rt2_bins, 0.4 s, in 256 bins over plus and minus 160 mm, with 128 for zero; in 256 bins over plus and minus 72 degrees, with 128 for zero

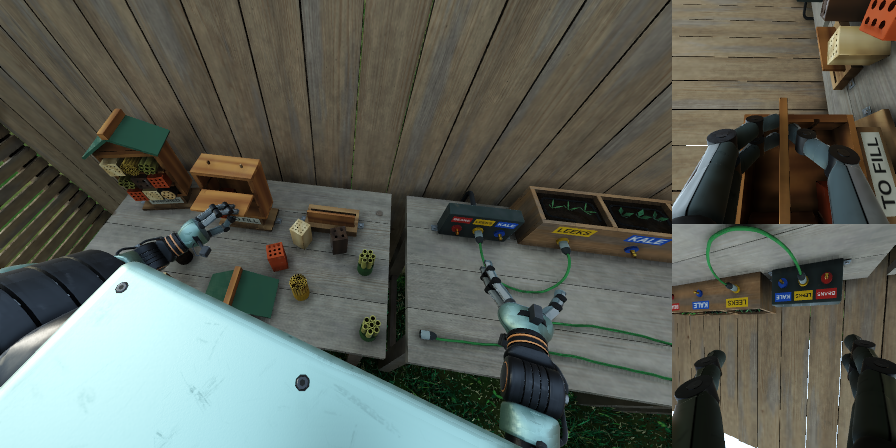R 478 -265 240, 96 -8 -28, 6 100 -7, 126, tips 0 -75 146, 12 74 147, -12 74 147. L 404 478 193, 90 -43 -2, 0 5 -100, 3, tips 0 10 145, 12 -11 146, -12 -10 146. Base. Camera 117 30 784, 52 22 -83, 40 -92 0

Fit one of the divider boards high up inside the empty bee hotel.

0 128 128 128 128 128 128 0 128 128 128 128 128 128 128 128 128 134 130 128 128 128 128 255 128 128 128 128 128 128 128 128 128 128 128 128
